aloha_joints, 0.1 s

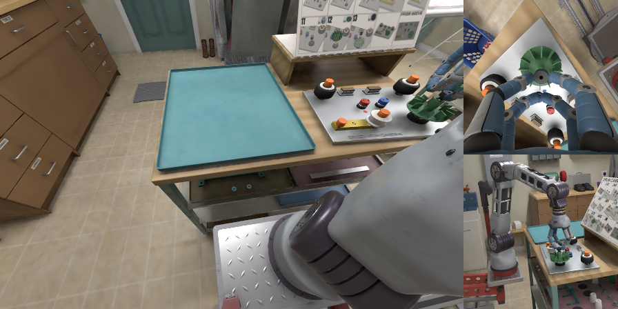R joints 55 10 101 0 70 166, 588 -391 100, 0 1 -100, -75 66 1, 22, tips 19 -18 147, 18 20 147, -18 7 142, -18 -9 142. Torso joints 156. Base. Camera 318 179 317, 57 -9 -81, -16 -99 0
[0.964, 0.172, 1.761, 0.001, 1.216, 2.902, 0.18, 0.019, -0.018, 0.147, 0.018, 0.020, 0.147, -0.018, 0.007, 0.142, -0.018, -0.009, 0.142, 0.156, 0.000, 0.000, 0.000]

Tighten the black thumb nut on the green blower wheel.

[0.965, 0.168, 1.767, 0.000, 1.214, 2.798, 0.20, 0.019, -0.020, 0.147, 0.018, 0.023, 0.146, -0.018, 0.011, 0.143, -0.018, -0.012, 0.143, 0.156, 0.000, 0.000, 0.000]
